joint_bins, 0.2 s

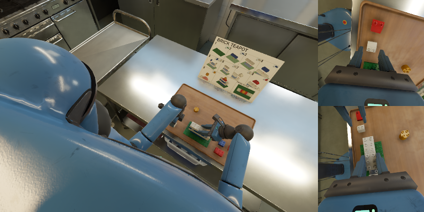R joints -11 4 95 38 -91 103, 452 -4 936, -1 63 -78, 100 2 0, 31. L joints -9 -2 106 0 -105 -78, 415 159 909, 0 0 -100, 100 4 0, 46. Torso joints 787. Base. Camera 82 37 1696, 41 28 -87, 57 -82 0

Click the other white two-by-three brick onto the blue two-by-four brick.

128 129 126 127 128 128 0 128 128 128 128 128 128 124 128 128 128 128
